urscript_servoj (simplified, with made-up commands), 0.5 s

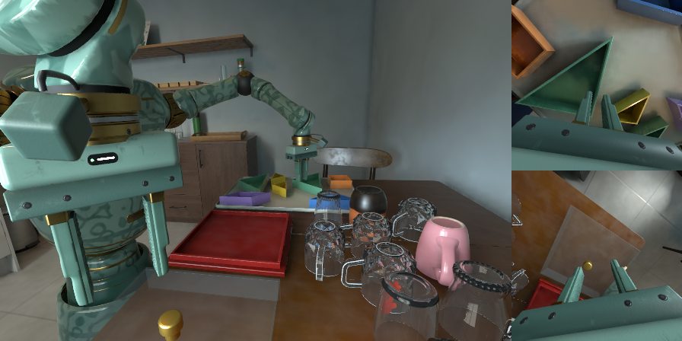R joints 135 52 -120 91 -105 101 -145, 564 -338 173, 0 -1 -100, -54 -84 1, 50. L joints -42 131 30 89 133 -68 7, 556 396 56, 0 0 -100, -56 -83 0, 18. Torso joints 187. Base. Camera 754 -465 310, -39 89 -25, 92 39 -5
right: servoj([2.3539, 0.9106, -2.0882, 1.5959, -1.8250, 1.7672, -2.5258])
right: rq_move(139)
left: servoj([-0.7375, 2.2883, 0.5273, 1.5600, 2.3297, -1.1923, 0.1231])
left: rq_move(212)
set_torso([0.187])
set_base([0.000, 0.000, 0.0000])

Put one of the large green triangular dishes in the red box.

right: servoj([2.3549, 0.9117, -2.0886, 1.5966, -1.8252, 1.7679, -2.5264])
left: servoj([-0.7978, 2.2975, 0.5319, 1.5432, 2.2968, -1.1339, 0.1095])
set_base([0.000, 0.000, -0.0002])
